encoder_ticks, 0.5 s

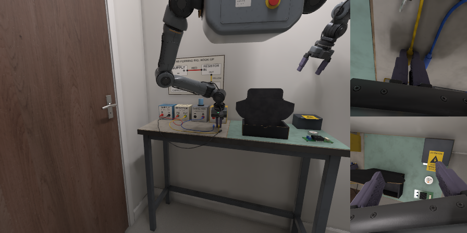R joints 39 124 -67 136 -31 7 -67, 288 -457 348, 37 20 -91, 1 -98 -21, 94. L joints 25 23 -75 92 -36 -64 97, 341 21 15, 27 -7 -96, 23 97 0, 10. Torso joints 714. Base. Camera -731 231 324, 97 7 -22, 7 -100 -3
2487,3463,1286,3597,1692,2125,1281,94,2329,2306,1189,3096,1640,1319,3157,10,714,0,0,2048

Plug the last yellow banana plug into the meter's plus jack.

2487,3464,1286,3597,1692,2126,1281,94,2325,2324,1297,3124,1515,1328,3149,0,714,0,0,2048
